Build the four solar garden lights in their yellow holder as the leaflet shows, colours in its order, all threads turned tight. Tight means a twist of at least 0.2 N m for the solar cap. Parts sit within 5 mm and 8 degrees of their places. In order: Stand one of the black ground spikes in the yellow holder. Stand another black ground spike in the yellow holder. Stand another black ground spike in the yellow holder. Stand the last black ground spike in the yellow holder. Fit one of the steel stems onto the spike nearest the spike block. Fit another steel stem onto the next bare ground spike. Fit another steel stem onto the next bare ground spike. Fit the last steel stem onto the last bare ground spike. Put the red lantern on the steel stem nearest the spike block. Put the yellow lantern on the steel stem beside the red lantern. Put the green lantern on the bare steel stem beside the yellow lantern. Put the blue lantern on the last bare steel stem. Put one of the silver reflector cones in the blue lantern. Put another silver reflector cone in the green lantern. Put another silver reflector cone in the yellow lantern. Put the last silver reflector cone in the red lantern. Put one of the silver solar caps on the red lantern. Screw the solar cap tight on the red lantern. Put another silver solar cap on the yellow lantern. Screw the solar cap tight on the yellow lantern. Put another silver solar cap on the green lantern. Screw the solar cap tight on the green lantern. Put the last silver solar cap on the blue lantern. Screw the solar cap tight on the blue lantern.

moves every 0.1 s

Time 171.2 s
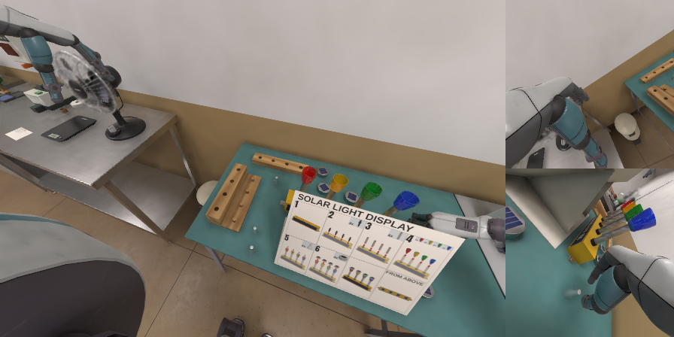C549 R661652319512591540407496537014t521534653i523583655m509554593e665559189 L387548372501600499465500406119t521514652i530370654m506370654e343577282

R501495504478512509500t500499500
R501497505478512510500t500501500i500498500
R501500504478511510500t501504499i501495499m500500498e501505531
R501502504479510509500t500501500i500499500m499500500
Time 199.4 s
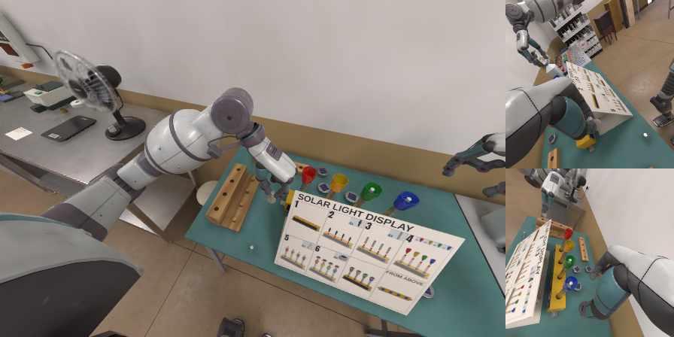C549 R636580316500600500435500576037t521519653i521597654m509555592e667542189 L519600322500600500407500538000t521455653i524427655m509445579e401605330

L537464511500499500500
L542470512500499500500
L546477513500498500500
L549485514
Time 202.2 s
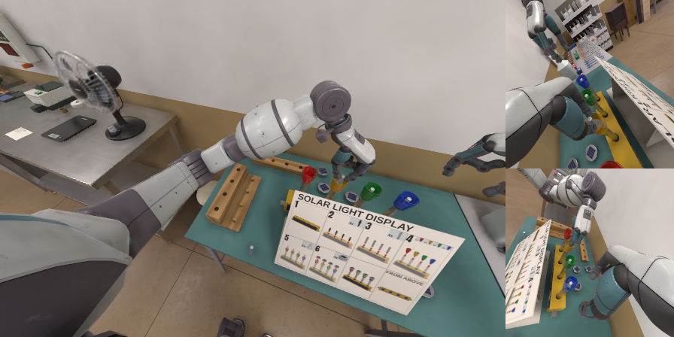C549 R636580316500600500435500576037t521519653i521597654m509555592e667542189 L575604338500600500406500534000t521456653i524426655m509445579e453603343

Lt500504500
Li499496500
Lt500504500
L500498500t500504501i499495500
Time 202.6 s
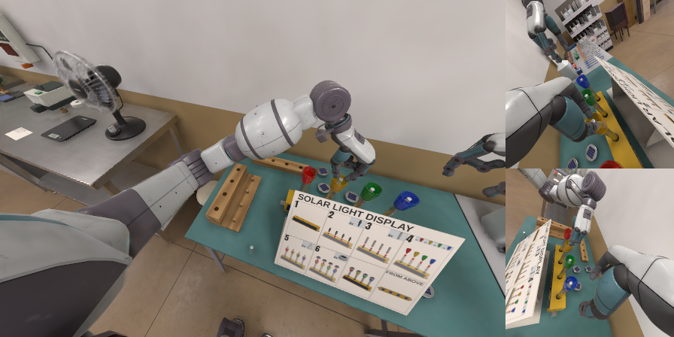C549 R636580316500600500435500576037t521519653i521597654m509555592e667542189 L575604338500600500406500534002t521457652i524425654m509445580e453603343

L500485500t500510501i499492500m500500502
L500470500t500512501i499490500m500503505
L499461499499501501500t500506500i499496500m500501508
L495458497t500501500i500501501m500500508
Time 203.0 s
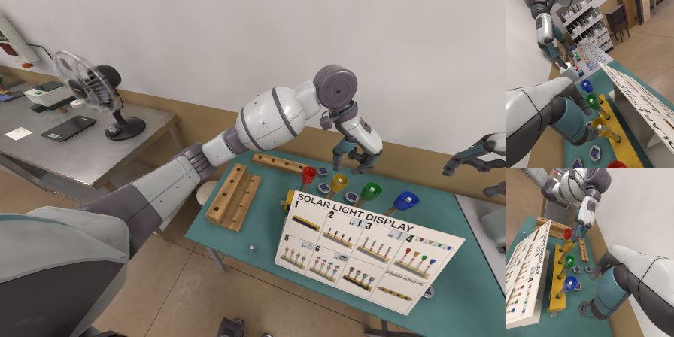C549 R636580316500600500435500576037t521519653i521597654m509555592e667542189 L575593338500600500406500534016t521468653i523415654m509448584e456598346

L487456493498502501500t500498500m500499507
L478458489t500498500i500503500m499498505
L466473483498502501500m499500503
L456492478497502501500m500499502e473508497
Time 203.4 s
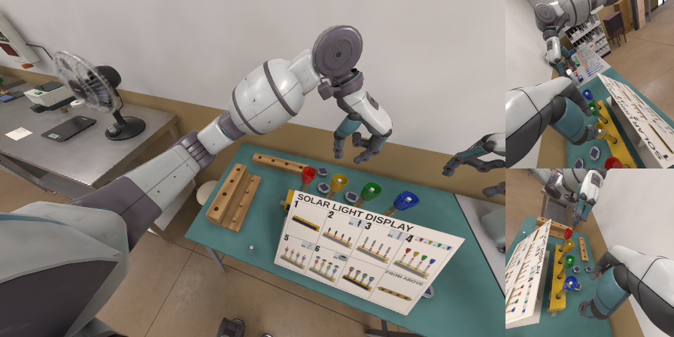C549 R636580316500600500435500576037t521519653i521597654m509555592e667542189 L566577333499600498407500536013t521466653i523419655m508446592e453591350

L454511476497502501500m500500501
L456523477497502502500
L459531478497502502500
L461536479497503502500
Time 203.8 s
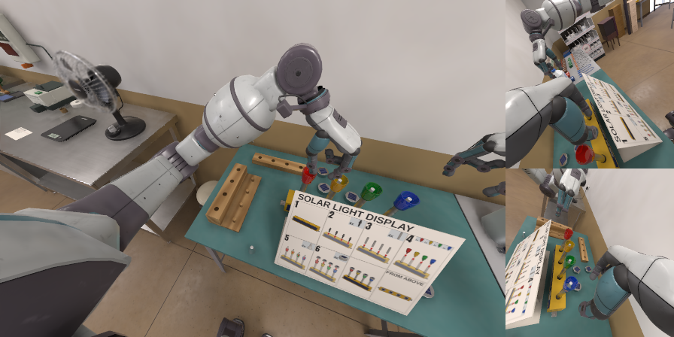C549 R636580316500600501435500576037t521519653i521597654m509555592e667542189 L547585324498600495408500539013t521466653i523419655m508446593e437600344

L463539480
L464539481498502502500
L465540482497502502500
L466542483497503501500
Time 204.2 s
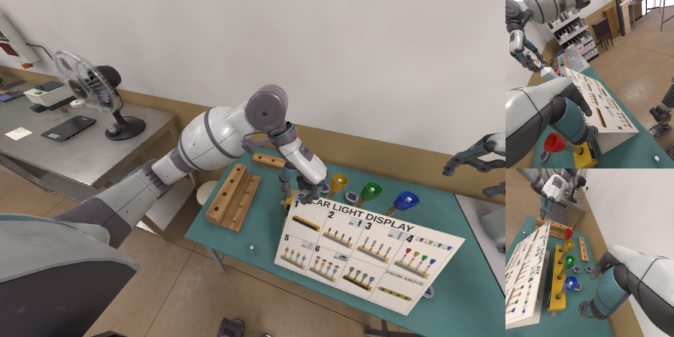C549 R636580316500600501435500576037t521519653i521597654m509555592e667542189 L531601315496600492409500542013t521466653i523419655m508446593e417609334

L468543483498502501500
L469543484498502501500
L470544485498502501500
L471545485498502502500e461508466
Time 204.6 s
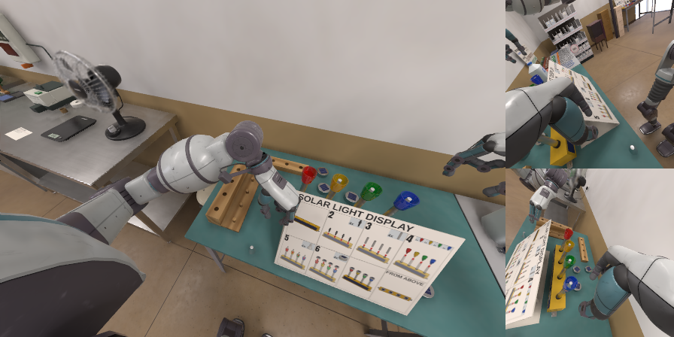C549 R636580316500600501435500576037t521519653i521597654m509555592e667542189 L518620308495599489410500545013t521466653i523419655m508446593e397614320

L473546485498502502500
L474546487498502501500
L477545489498502501500
L480542490498502501500
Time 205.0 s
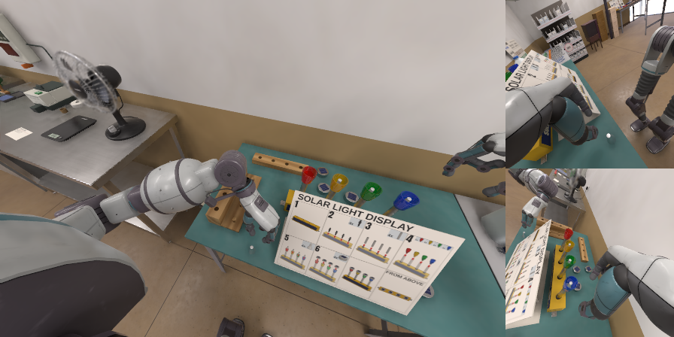C549 R636580316500600500435500576037t521519653i521597654m509555592e667542189 L507640303493599486412500547013t521466653i523419655m508446593e383615306

L486537493
L491529495499501500500
L496516498
L499505500
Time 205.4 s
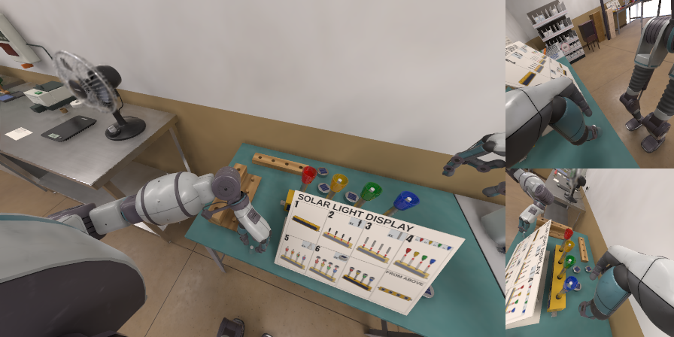C549 R636580316500600500435500576037t521519653i521597654m509555592e667542189 L502652300492598484413501549013t521466653i523419655m508446593e377616300

hold
hold
hold
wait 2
L500508501t500499500i500501500
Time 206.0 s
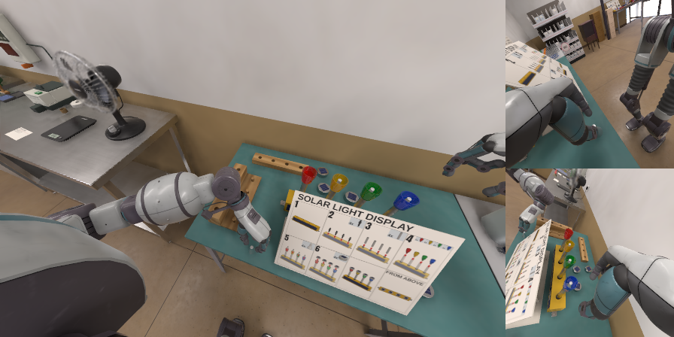C549 R636580316500600500435500576037t521519653i521597654m509555592e667542189 L503653300492598484413501549013t521466653i523419655m508446593e377616300

L500515502t501495499i501505499m500500499
L500518502t500498500i500502500m500500501
L500517502t500498500i500502500m500499500
L500512501t500496499i500504499m500500498
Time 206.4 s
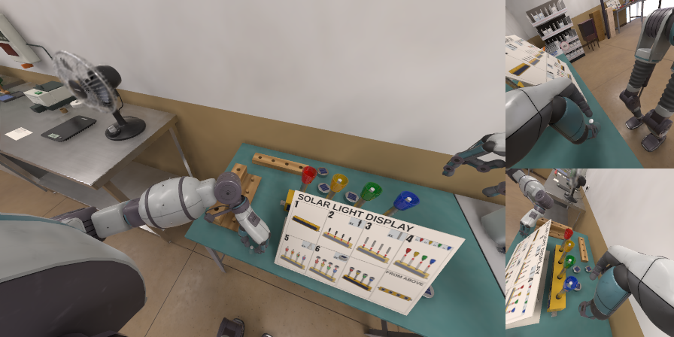C549 R636580316500600500435500576037t521519653i521597654m509555592e667542189 L503660301492598484413501549009t522463653i523422655m508446593e377617298

L500505500t499500500i500499500m500499500
L500501500t500501500i500499500m500500501
hold
hold
Lt500497500i500502500
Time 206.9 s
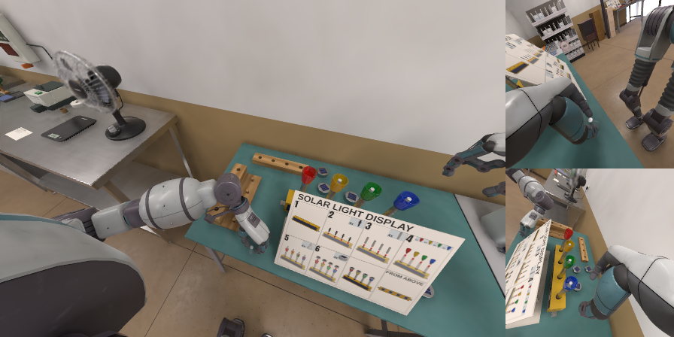C549 R636580316500600500435500576037t521519653i521597654m509555592e667542189 L503661301492598484413501549009t521463653i524422655m508445593e377617298

Lt500496500i500504500
Lt500496500
Lt500496500i501504500
Lt500496500i501504500
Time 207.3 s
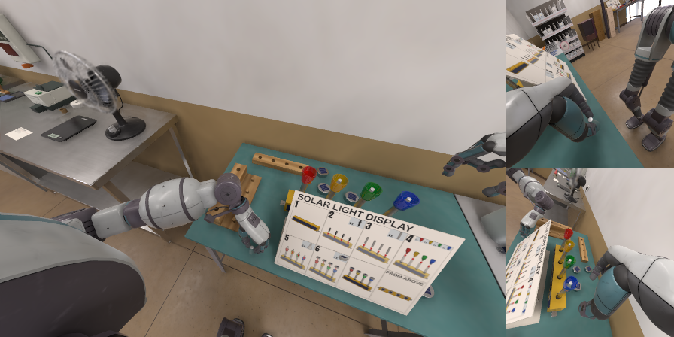C549 R636580316500600500435500576037t521519653i521597654m509555592e667542189 L503661301492598484413501549002t522458653i524426655m508445593e377617298

Lt500496500
Lt500501500i499500500
Lt500498499i500503499m500500499
Lt501494498i501506498m500501496
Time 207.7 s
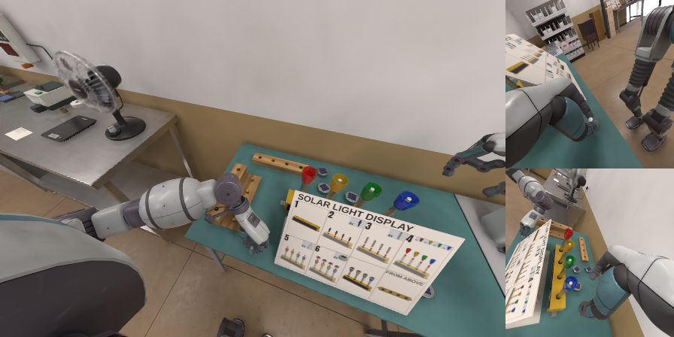C549 R636580316500600500435500576037t521519653i521597654m509555592e667542189 L503661301492598484413501549000t522457653i524428655m508445593e377617298

Lt500493498
Lm500500496
Lm500500496
Lm500500496
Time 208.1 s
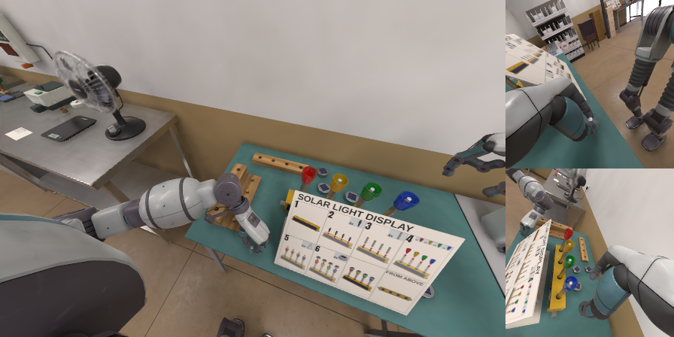C549 R636580316500600500435500576037t521519653i521597654m509555592e667542189 L503661301492598484413501549000t521456653i525428654m509446587e377617298

Lm500500496
hold
Lt501495499m500500496
hold
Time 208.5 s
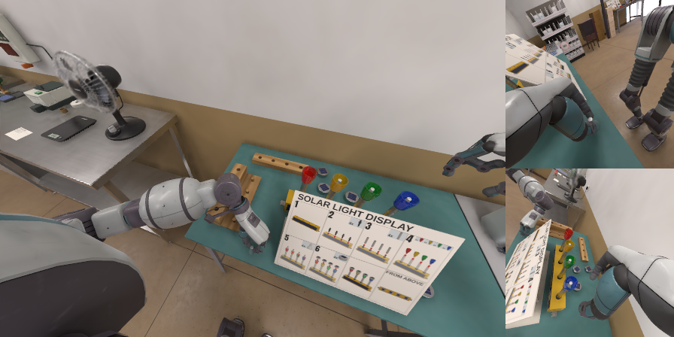C549 R636580316500600500435500576037t521519653i521597654m509555592e667542189 L503661301492598484413501549000t521456653i525428654m509446583e377617298

Lm500500496
hold
L500499500t502494498i501506498m500499498
L500497500
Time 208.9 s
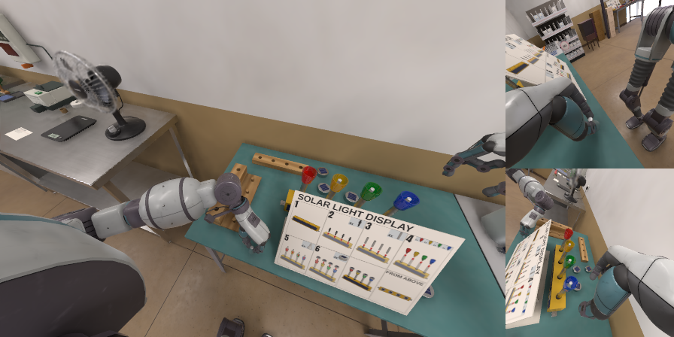C549 R636580316500600500435500576037t521519653i521597654m509555592e667542189 L503660301492598484413501549000t522456653i525428654m509445579e377617298

L500489500
L500479500
L501467501500499501500
L502456502500497501500
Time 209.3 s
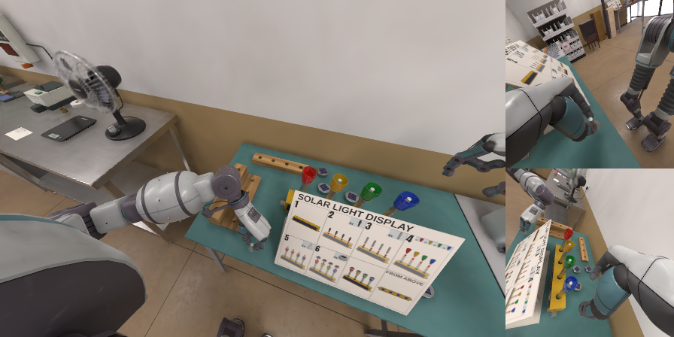C549 R636580316500600500435500576037t521519653i521597654m509555592e667542189 L503649301492598485412500547000t522456653i525428654m509445579e377615301

L505449504500497500500
L506448505500497500500
L509448508499496500500
L512449511499496500500e522496526
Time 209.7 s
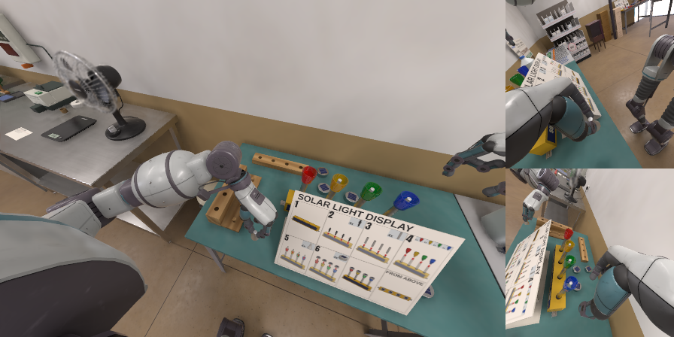C549 R636580316500600500435500576037t521519653i521597654m509555592e667542189 L506627304493599485409500542000t522456653i525428654m509445579e381611310

L515451515499497500500e528497529
L519453517499497500500e533494532
L522455520500497501500e536491534
L525458523500496501500
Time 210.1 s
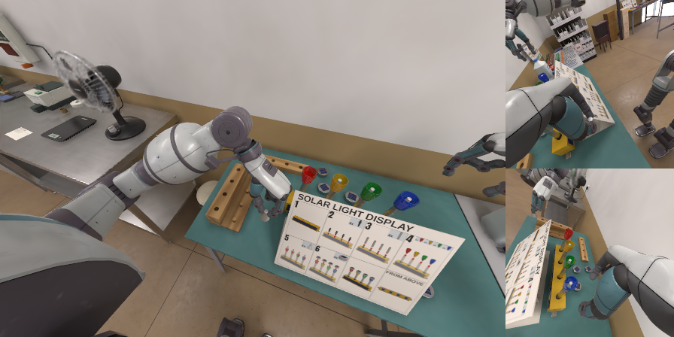C549 R636580316500600500435500576037t521519653i521597654m509555592e667542189 L514607312493599484408500538000t522456653i525428654m509445579e394609323

L528463525500496500500
L530467528500497500500
L532471531500497500500
L534476533500496500500
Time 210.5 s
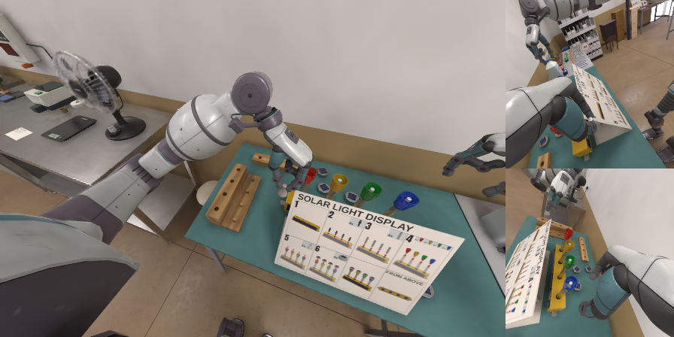C549 R636580316500600500435500576037t521519653i521597654m509555592e667542189 L527593324493598483406499533000t522456653i525428654m509445579e412603336

L536482534500496499500
L538488535500496499500
L537495535501496500500
L535503534501497500500
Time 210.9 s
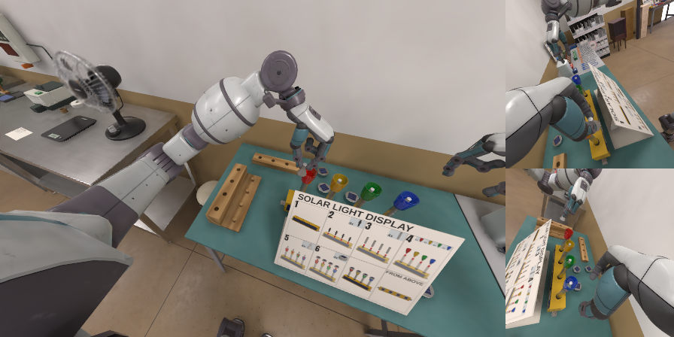C549 R636580316500600500435500576037t521519653i521597654m509555592e667542189 L543589339494598482404499528000t522456653i525428654m509445579e428599344

L529510528501497499500
L520515520
L511517511502498499500
L504514504
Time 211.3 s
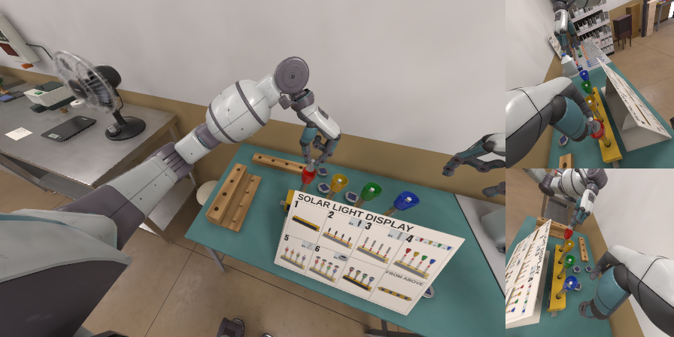C549 R636580316500600500435500576037t521519653i521597654m509555592e667542189 L551594347495598483403499525000t522456653i525428654m509445579e435599345

L501508501
hold
L500501500
L500501500
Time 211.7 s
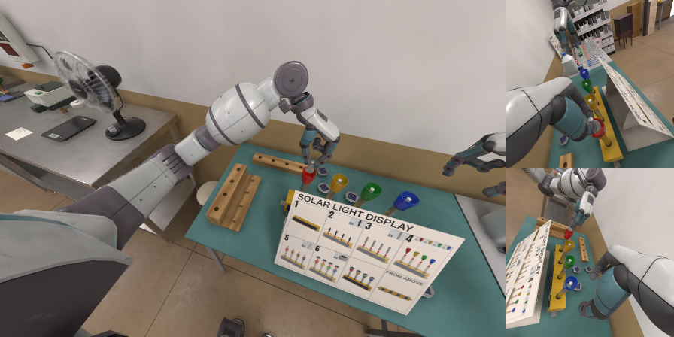C549 R636580316500600500435500576037t521519653i521597654m509555592e667542189 L551596347495599484403500525000t522456653i525428654m509445579e434600344

hold
L501502501
L503506501
L504513501
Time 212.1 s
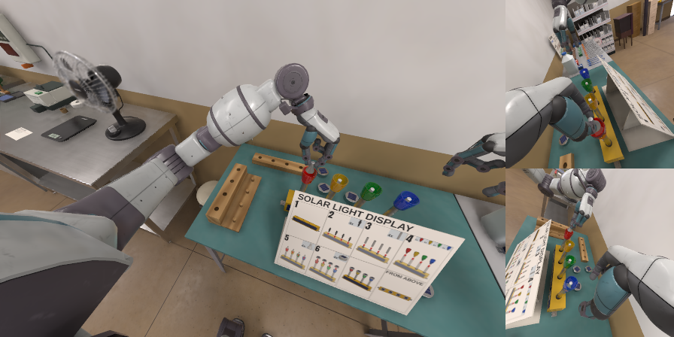C549 R636580316500600500435500576037t521519653i521597654m509555592e667542189 L552598347495599484403500525000t522456653i525428654m509445579e435600344

L502521501
L500520500t501497499i500503499
L500512500t500501500i500501500
L500504500i500499500
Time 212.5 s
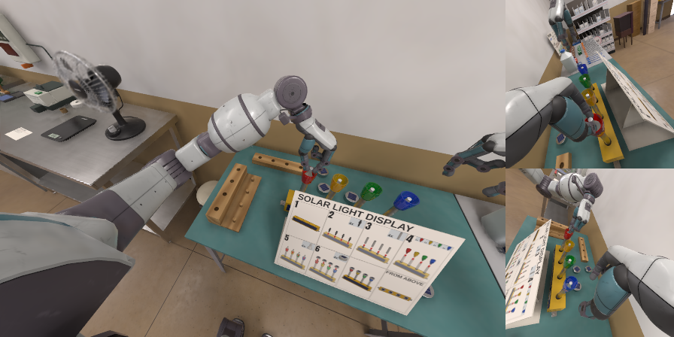C549 R636580316500600500435500576037t521519653i521597654m509555592e667542189 L552604347495599484403500525001t522457653i524428655m509445579e434604342

hold
Lt500501500i500499500
Li500499500
L500492500t500503500i500497500
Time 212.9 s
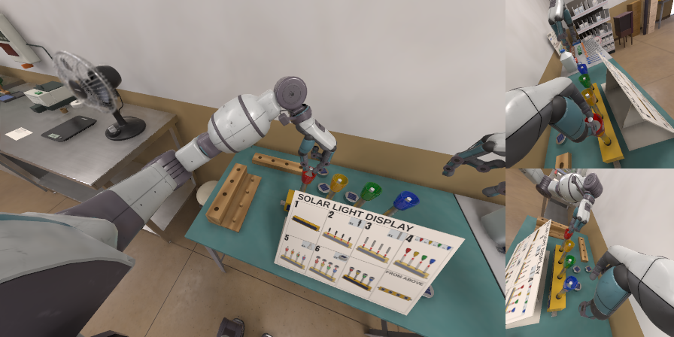C549 R636580316500600500435500576037t521519653i521597654m509555592e667542189 L552604347495599483403500525002t522458653i525427654m509445579e433604342

L500478500
L500467500m500500502
L501465500t500501500i499498500m500501506
L500473500t500501500m500500507
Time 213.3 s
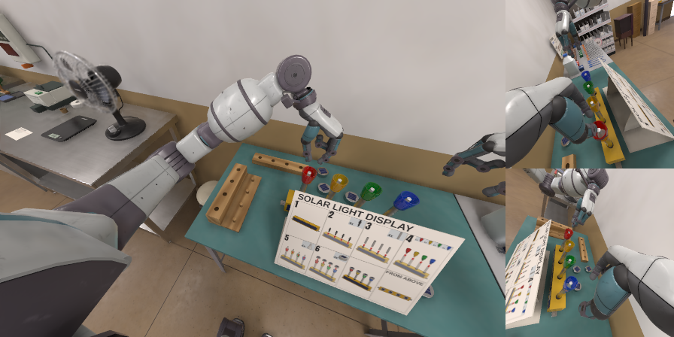C549 R636580316500600500435500576037t521519653i521597654m509555592e667542189 L552591347495599484403500525006t521460653i524424654m509446583e436598346

L500486500m500500504
Lm500502505
Lt500501501i500499501m500502505
hold
